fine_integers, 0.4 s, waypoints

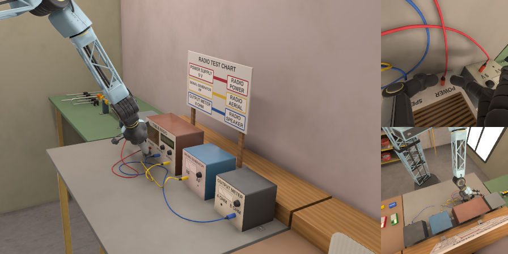R 917 -58 45, 56 12 -82, 41 82 40, 24, tips 0 -25 158, 30 125 157, 0 22 160, -30 123 158. Camera -292 -934 680, 83 44 -34, 48 -88 3
91681,-5768,4539,7224,24765,3842,2404,0,-2528,15776,3034,12467,15693,0,2206,16033,-3034,12325,15760

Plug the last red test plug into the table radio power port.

90620,-5892,6145,7216,24772,3846,2248,0,-2491,15788,3034,12411,15736,0,2149,16052,-3034,12436,15639
